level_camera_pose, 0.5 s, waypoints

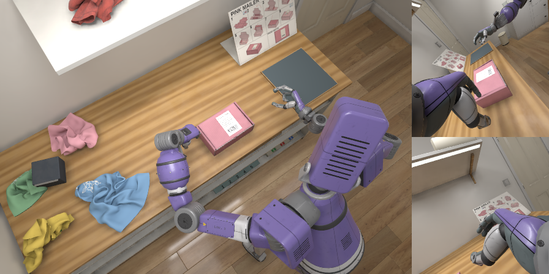R 341 1206 727, -91 32 25, 15 -31 94, 45, tips 15 17 124, 24 76 125, 7 77 125, -10 40 66. L -40 1218 507, 1 100 6, -69 5 -72, 31, tips 15 -15 125, 15 -79 126, 6 -44 75, -10 -40 66. Base. Camera 2212, 2 92 40, 100 -2 0
R585802432409532525515469594045t500500500i500500500m500500500r500500500 L490804377501600506431505428031t500500500i500500500m500500500r500500500 B500500500

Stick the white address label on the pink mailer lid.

done
